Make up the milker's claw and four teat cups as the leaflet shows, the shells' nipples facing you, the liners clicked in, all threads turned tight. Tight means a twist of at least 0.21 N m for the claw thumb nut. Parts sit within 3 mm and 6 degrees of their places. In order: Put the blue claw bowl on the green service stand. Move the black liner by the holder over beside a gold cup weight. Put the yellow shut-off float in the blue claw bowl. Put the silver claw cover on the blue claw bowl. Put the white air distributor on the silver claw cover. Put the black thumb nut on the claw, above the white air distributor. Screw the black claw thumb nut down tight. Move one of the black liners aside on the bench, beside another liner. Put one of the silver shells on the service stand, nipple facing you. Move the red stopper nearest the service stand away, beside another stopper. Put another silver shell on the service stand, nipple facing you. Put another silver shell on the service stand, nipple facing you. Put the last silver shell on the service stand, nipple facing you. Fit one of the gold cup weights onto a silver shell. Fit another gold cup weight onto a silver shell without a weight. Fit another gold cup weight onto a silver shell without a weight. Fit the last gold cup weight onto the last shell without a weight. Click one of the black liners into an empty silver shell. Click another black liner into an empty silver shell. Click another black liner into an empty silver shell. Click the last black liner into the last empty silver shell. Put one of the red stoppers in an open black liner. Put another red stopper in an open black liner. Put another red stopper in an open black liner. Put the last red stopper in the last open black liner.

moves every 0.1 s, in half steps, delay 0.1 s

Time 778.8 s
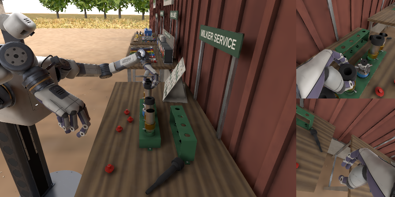C525 R448574358499600499597501477024t515527624i524566625m506567625r490540566l479539559e358554320 L502605522476586454412501547041t516484624i524428625m506428625r490457556l478458551e422599577

L501512498t505446475i497526491m499525489
L501514498
L501518498t505445474
L501522498t505445474m498526489
L501526498
L501530498
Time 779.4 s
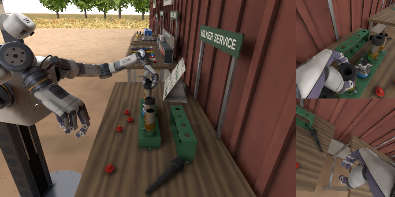C525 R447574358499600500597501477024t515527624i524566625m506567625r490540566l479539559e358554320 L502605523477586454412501547042t517484625i526427625m507427625r490457556l478458551e421599577

L501534498
L501538498
L501542498
L501546498
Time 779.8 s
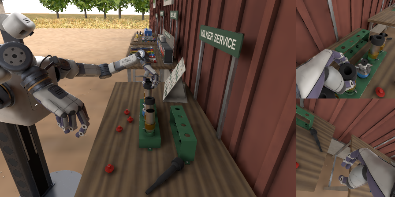C525 R447574357499600500597501477024t515527624i524566625m506567625r490540566l479539559e358554320 L502605523477586454412502547043t519484624i527427625m506427624r490457556l478458551e421599577

L501548498
L502550496
L502552496
hold
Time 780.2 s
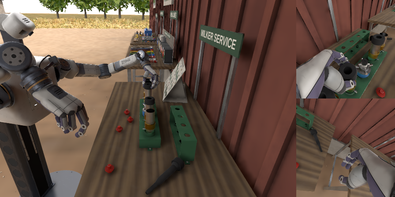C525 R447574357499600500597501477024t515527624i524566625m506567625r490540566l479539559e358554320 L502606523478586453412503547043t521485624i527427625m506427624r490457556l478458551e421600577

hold
hold
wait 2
L504524500
L503516499
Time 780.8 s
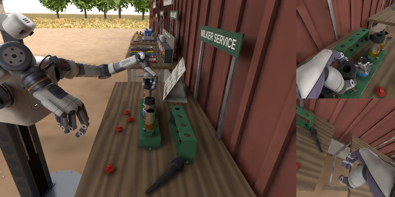C525 R447574357499600500597501477024t515527624i524566625m506567625r490540566l479539559e358554320 L502608522477585453412502547040t522483624i527427625m505430623r490457556l478458551e420600577

L503510499
L503504499t500457484i495522494m500518493
L502502501t500484498i498507499m500507499
Lt501501500i500499500m500499500
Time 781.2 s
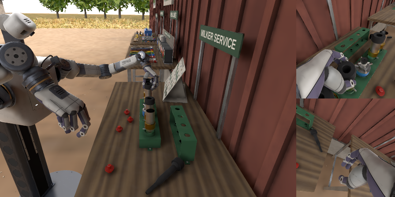C525 R448574358499600499597501477024t515527624i524566625m506567625r490540566l479539559e358554320 L502608522476586454412500547041t521484624i527426625m504429624r490457556l478458551e421600577

Lt501503500i501497500m501497500
Lt501504499i501495500m500495500
Lt497512499i499485500m501483501r500502504l500502504
Lt494511499i497489500m501487501l500501503
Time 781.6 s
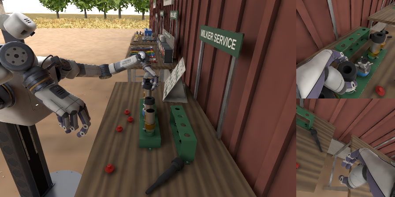C525 R448574358499600499597501477024t515527624i524566625m506567625r490540566l479539559e358554321 L502608522476586455412500547050t522489624i528422625m505425624r490457556l478458551e421600577

Lt494505500i497494500r500502507l501502506
Lt496498500i498500500r500501504
Lt498496501i499501500r500500504l500500503
Lr500500502l500500502
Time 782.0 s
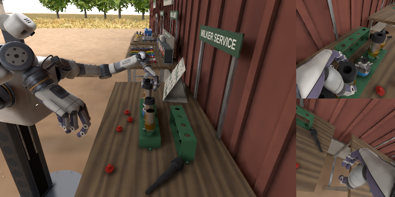C525 R448574358499600499597501477024t515527624i524566625m506567625r490540566l479539559e358554320 L502608522476586455412500547067t516495624i525413625m506414625r490459563l479461557e421600577

Lr500500502l500500502
Lr500500502
hold
L500494500r500501501
L500482500
L500460500i499499500m500499500
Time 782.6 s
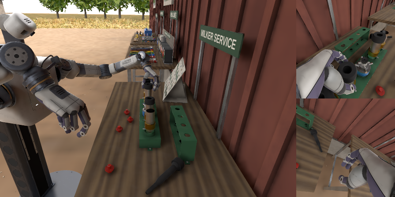C525 R448574358499600499597501477024t515527624i524566625m506567625r490540566l479539559e358554320 L502608522476586455412500547065t515493625i524413625m506414625r490459566l478461559e421600577

L500436500
L503426484501500498500
L507430457505502494500
L512452426509504491500
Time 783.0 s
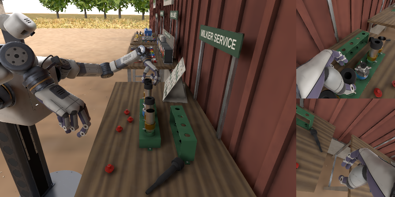C525 R448574358499600499597501477024t515527624i524566625m506567625r490540566l479539559e358554320 L502597522476586455412500547065t515493625i523413625m506413625r490460566l478461559e425596575

L517474402510504487500
L521492388512504484500
L521498384513506482500
L521498384513506482500
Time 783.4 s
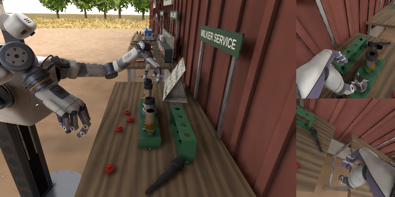C525 R448574358499600499597501477024t515527624i524566625m506567625r490540566l479539559e358554320 L506590504483591462413504549066t515493625i523413625m506413625r490460566l478461559e435595566

L521498384511504481500e546492440
L521498384511504481500
L521498384513504482500
R500500500 L521498384512504484500
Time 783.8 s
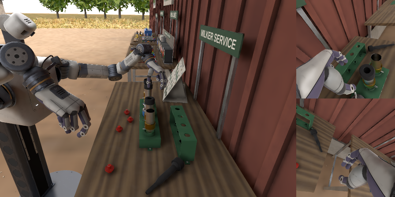C525 R448574358499600499597501477024t515527624i524566625m506567625r490540566l479539559e359554321 L511590481493595470416511553066t515493625i523413625m506413625r490460566l478461559e444594554

L521498384512504484500
L520498386511506481500
L520498386511506481500
L520508386513504482500
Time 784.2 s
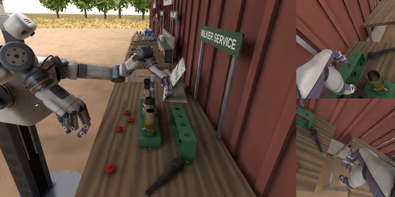C525 R448574358499600499597501477024t515527624i524566625m506567625r490540566l479539559e359554321 L516590458504598479420515557066t515493625i523413625m506413625r490460566l478461559e452591537

L519520388514504480500
L518536391514506480500
L517554402514506480500
L515572412514506480500
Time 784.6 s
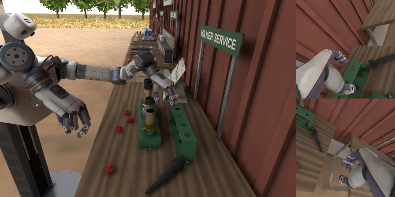C525 R448574358499600499597501477024t515527624i524566625m506567625r490540566l479539559e359554321 L520593435516598488424520562066t515493625i523413625m506413625r490460566l478461559e456589518

L514586423514504480500e494526446
L511594428511504481500e492528450
L512596433511504481500
L508598435512506484500
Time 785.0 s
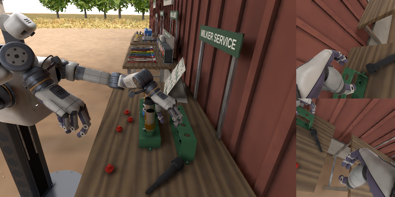C525 R448574358499600499597501477024t515527624i524566625m506567625r490540566l479539559e359554321 L524609419529596497429523567066t515493625i523413625m506413625r490460566l478461559e456593506

L510598436513506482500
L512594442510504483500
L515586454509504486500
L515572472506502492500
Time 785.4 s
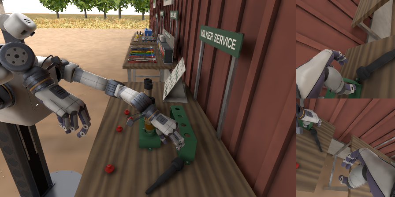C525 R448574358499600499597501477024t515527624i524566625m506567625r490540566l479539559e358554320 L526629406540592504435525571066t515493625i523413625m506413625r490460566l478461559e452600494

L514550489
L510528498
L504512500498500499500
L502502501
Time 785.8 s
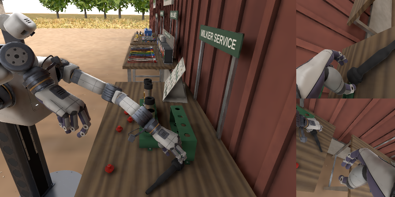C525 R448574358499600499597501477024t515527624i524566625m506567625r490540566l479539559e358554320 L529640402543590506436525573066t515493625i523413625m506413625r490460566l478461559e449603488

hold
hold
L504510502
L508522502
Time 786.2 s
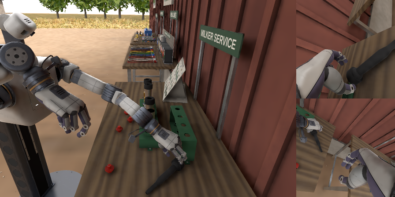C525 R448574358499600499597501477024t515527624i524566625m506567625r490540566l479539559e358554320 L529640402543590505436526573066t515493625i523413625m506413625r490460566l478461559e449603488

L513536501e501496489
L515540500e500490487
L515534500e498490486
L511524501e497496488
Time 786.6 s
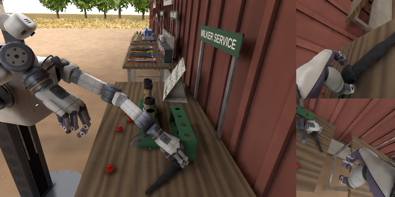C525 R448574358499600499597501477024t515527624i524566625m506567625r490540566l479539559e358554321 L532647403543590506436526573066t515493625i523413625m506413625r490460566l478461559e449603486

L505514503e501498494
hold
hold
Lt500496500i500505500m500505500
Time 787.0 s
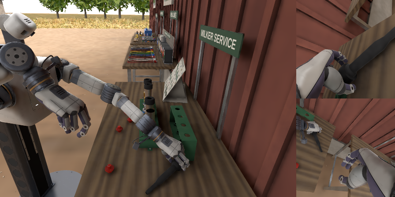C525 R448574358499600499597501477024t515527624i524566625m506567625r490540566l479539559e358554320 L533650403543590506436526573066t515493625i523413625m506413625r490460566l478461559e449602484

hold
L500500500i500505500m500505500
Lt499496500i500505500m500505500
Li500505500m500505500
Lt500496500i500505500m500505500
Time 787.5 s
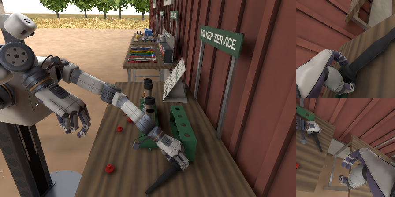C525 R448574358499600499597501477024t515527624i524566625m506567625r490540566l479539559e358554320 L533650403543590506436526573056t515489625i523419625m506419625r490460566l478461559e449602484

Lt500496500i500505500m500505500
Lt500500499i501500500m501500500
Lt501487498i500505499m500505499r500500499l500500499
Lt502474495i499511498m500510497r500500497l501500497
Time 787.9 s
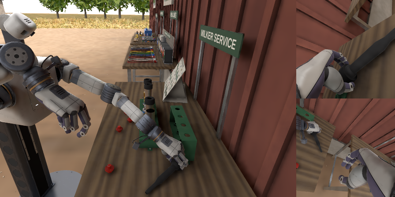C525 R448574358499600499597501477024t515527624i524566625m506567625r490540566l479539559e358554320 L533649403543590506436526573051t515488624i524422625m506422625r490460566l478461559e449602484

Lt503466492i498517497m499516495
Lr500500497
Lt503467491i498520496m500519495r500500497l501500498
Lm500518495l500500498
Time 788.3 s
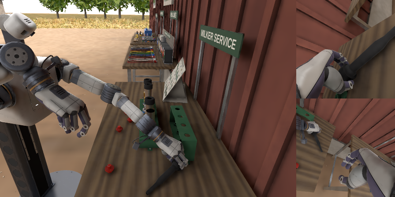C525 R448574358499600499597501477024t515527624i524566625m506567625r490540566l479539559e358554320 L533650403543590506436526573041t515481624i523425625m506425624r490460562l479461556e449602484

Lr500500497l500500498
Lt502470491i499516496m499514495r500500497l500500498
L500492500
L500480500r500499498l500499498e509482504
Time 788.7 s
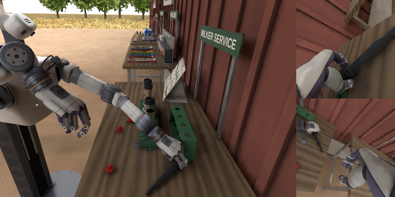C525 R448574358499600499597501477024t515527624i524566625m506567625r490540566l479539559e358554320 L533650403543590506436526573034t515478623i523429625m506429624r490460559l479461553e449602484

L500456500e515468511
L498430504e519460520
L489410515t502474492r499499499l500499499
L478400534
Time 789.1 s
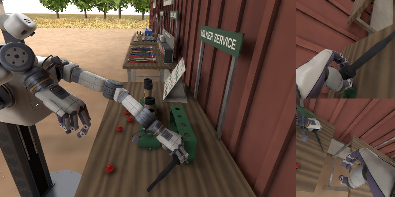C525 R448574358499600500597501477024t515527624i524566625m506567625r490540566l479539559e358554320 L533639403543590506436526573032t515477623i523429625m506430624r491460558l479460552e451597487

L469398547503498499500
L463400551507498494500r500499499l500499499
L461402550515500487500
L460402548524500478500
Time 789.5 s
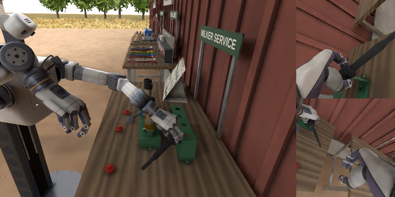C525 R448574358499600500597501477024t515527624i524566625m506567625r490540566l479539559e358554320 L527619413546588509437526573032t515477623i523429625m506430624r490458556l478458551e456590500

L460406548532498469500r500498499
L461412546537498462500
L462414544542498458500
L463416542544498459500
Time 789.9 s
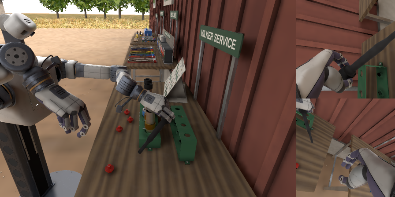C525 R448574358499600500597501477024t515527624i524566625m506567625r490540566l479539559e358554320 L519600423564572527442523578032t515477623i523429625m506430624r490457556l478458550e458581509

L464416545544498457500
L464418545544498459500e498440519
L465418546542498458500e495438520
L465416546542496458500e493436521
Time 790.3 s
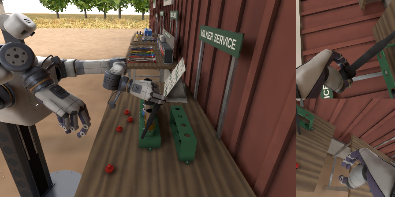C525 R448574358499600500597501477024t515527624i524566625m506567625r490540566l479539559e358554320 L512582433581538545447515583032t515477623i523429625m506430624r490457555l478458550e458570513

L465418546542496458500
L467418547544498459500
L469428547541498459500
L472440546538498460500
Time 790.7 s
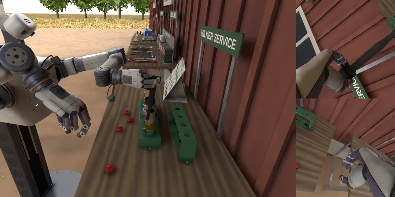C525 R448574358499600500597501477024t515527624i524566625m506567625r490540566l479539559e358554321 L506563442586498551449505586032t515477623i523429625m506430624r490457555l478458550e456558519

L478468534530498470500
L489500519517498483500
L497518507507498494500
hold
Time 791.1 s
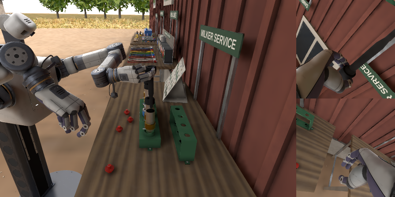C525 R448574358499600499597501477024t515527624i524566625m506567625r490540566l479539559e358554321 L502558448583475550448500586032t515477623i523429625m506430624r490457555l478458550e454554525

hold
hold
L503508499497500505500e499496497
L505520498494500508500
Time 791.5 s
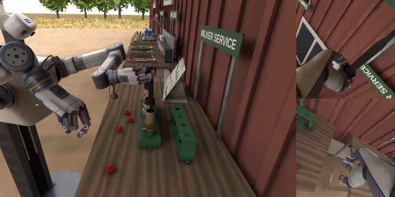C525 R448574358499600499597501477024t515527624i524566625m506567625r490540566l479539559e358554321 L502559448583474550448499585032t515477623i523429625m506430624r490457555l478458550e454554525

L504536497
L501554498
L500568500
L500578500e509538491
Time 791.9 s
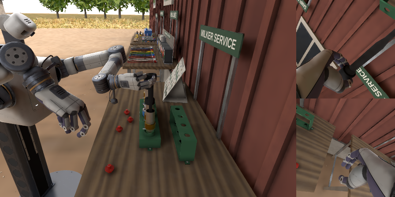C525 R448574358499600499597501477024t515527624i524566625m506567625r490540566l479539559e359554321 L502568448584478551448500586032t515477623i523429625m506430624r490457555l478458550e455557524

L500582500e508538488
L500584500e508544488
L500580500e507544490
L500574500e505540489
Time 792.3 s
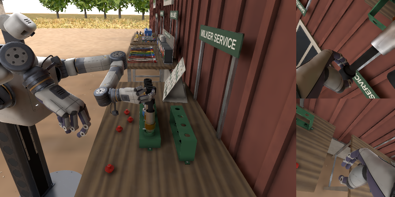C525 R448574358499600499597501477024t515527624i524566625m506567625r490540566l479539559e359554321 L502584448584478551448500586032t515477623i523429625m506430624r490457555l478458550e457566522

L500560500
L500546500
L500536500
L500534500
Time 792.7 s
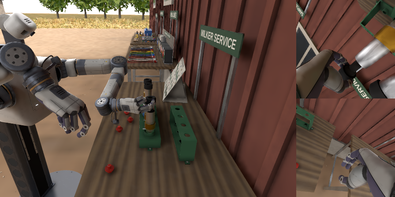C525 R448574358499600499597501477024t515527624i524566625m506567625r490540566l479539559e358554320 L502596448584478551448500586034t515478623i523429625m506429624r490457555l478458550e457573520

L500534500
L500532500
L500530500e501510494
L499526502t503469491m500513496
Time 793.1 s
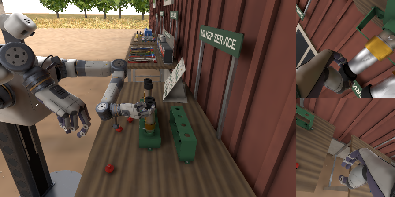C525 R448574358499600499597501477024t515527624i524566625m506567625r490540566l479539559e358554320 L502603448584478551448500586038t515481624i524428625m506428624r490457555l478458550e457577519

L500514500
L500506500
hold
hold
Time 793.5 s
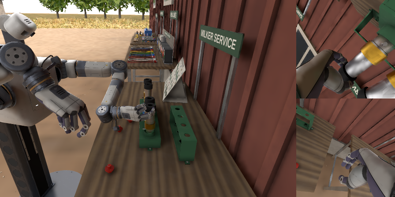C525 R448574358499600499597501477024t515527624i524566625m506567625r490540566l479539559e359554321 L502605448583478551448500585040t515482624i524427625m506427625r490457555l478458550e457579517

Lt504462487i498520494m500518494
L500502500t506450478i497527491m499525490
L500506500t506448476i497528490m499526489
L500508500t507445474i497532489m499529488
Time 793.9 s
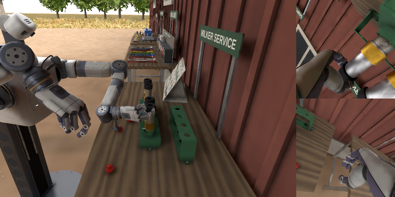C525 R448574358499600499597501477024t515527624i524566625m506567625r490540566l479539559e359554321 L502606448584478551448500585042t515483624i524426625m506426625r490457555l478458550e457579518

L500510500t507444473
L499514502
L501520503
L501526503
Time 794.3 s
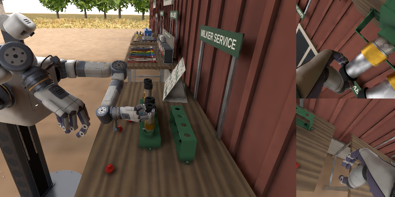C525 R447574358499600500597501477024t515527624i524566625m506567625r490540566l479539559e359554321 L502605448583477551448502586043t515484625i527426625m510426625r490457555l478458550e457580517

L501528503
L501532503i494531489m495530487
L501536503
L501536503
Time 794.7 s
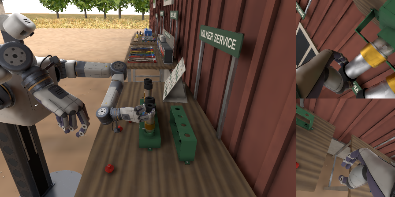C525 R447574358499600499597501477024t515527624i524566625m506567625r490540566l479539559e359554321 L502607448583477551448503586044t511484624i525426625m505425626r490457555l478458550e457581517

L501532503504500506500
L499530502
L499532502
hold
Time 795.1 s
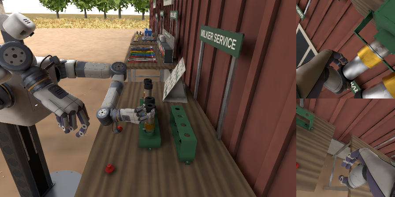C525 R447574358499600499597501477024t515527624i524566625m506567625r490540566l479539559e359554321 L502608448583477551448502586042t506483624i525429625m500423626r490457555l478458550e457582517

hold
Lt515444473i496527490m506533486
hold
hold
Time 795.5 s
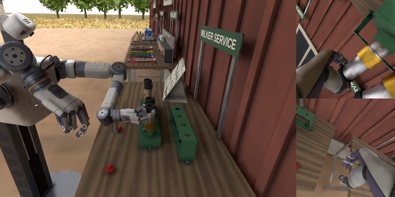C525 R447574358499600499597501477024t515527624i524566625m506567625r490540566l479539559e359554321 L502608448583477551448502586042t504483624i524429625m506423627r490457555l478458550e457582517

L500522500
L500514500
L499508502
L499502502t512455485i497521494m495526491
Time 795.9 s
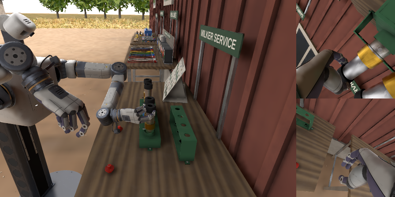C525 R447574358499600499597501477024t515527624i524566625m506567625r490540566l479539559e359554321 L502608448583478551448502586042t505483624i525429625m511423626r490457555l478458550e457582517

Lt503483498i498507499m497509498
Lt498501500i499499500m500499500
Lt498503499i500497500m502497500
L502502501t499504499i500496500m502495500
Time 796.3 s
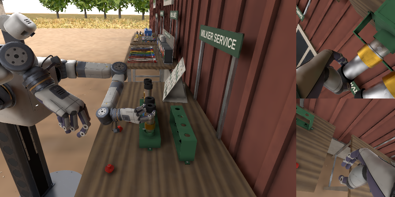C525 R448574358499600499597501477024t515527624i524566625m506567625r490540566l479539559e359554321 L502608448584478551448500586047t505486624i524427625m510421627r490457555l478458550e457581517

Lt505514499i500484500m499485499r500502504l500502504
Lt509511500i499484500m497488499l501503504
Lt509505501i499492500m496497499r500502507l500501504
Lt506498501m497504499l500500502
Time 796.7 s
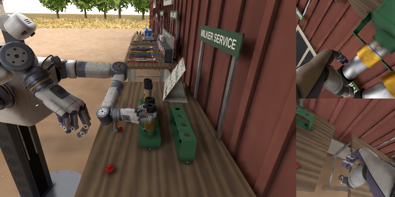C525 R448574358499600499597501477024t515527624i524566625m506567625r490540566l479539559e359554321 L502608448584479550448499586072t510497623i524412626m509409626r490459559l478460554e457581517

Lt503496501r500500502l500500502
Lr500500502
Lr500500502l501500502
Lt500499500
Lr500500502l500500502
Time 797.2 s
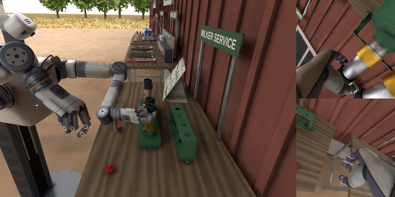C525 R448574358499600499597501477024t515527624i524566625m506567625r490540566l479539559e359554321 L502608448584479551448499586065t515494624i524413626m507413625r490459564l478460556e457581517

L500494500l500500502
L500482500r500501501e501482498
L500462500
L498440499l501501501
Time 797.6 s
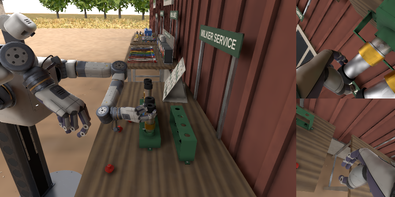C525 R448574358499600499597501477024t515527624i524566625m506567625r490540566l479539559e359554321 L503606448584478551448500586065t515493624i524413626m507413625r490460566l478460559e457580518

L500430500497500505500t500488500i500511500m500512500
L499434502491500514500
L500450500484500526500t500489500i500511500m500512500e497470521
L500466500476500537500t500490500i500512500m500512500e496476522
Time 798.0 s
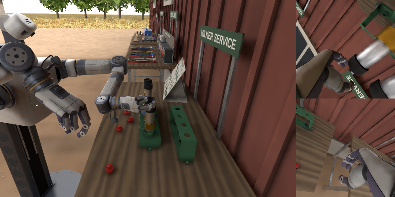C525 R448574358499600499597501477024t515527624i524566625m506567625r490540566l479539559e359554321 L502593448585486551448499586045t515483625i524423626m507424625r490460566l479461560e457573521

L500478500472500546500t500491500i500506500m500505500
L500484500470500550500t500497500i500507500m500505500
L501482503471500548500t500496500m500502500
L503482504471500548500t501496499i500505499m500503499
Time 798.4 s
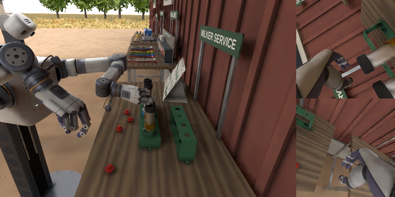C525 R448574358499600500597501477024t515527624i524566625m506567625r490540566l479539559e358554321 L502590448583523550448500586029t515475625i524432626m507432625r490460566l479461560e456570525

L505482504471500548500t501484496i499509498m499508498r500499498l500500498
L505484503468500549500t500499500i500499500m500501500r500499500l500499500
L505486503468498549500r500500501l500500501
L505486504471500548500l500500501e495496520
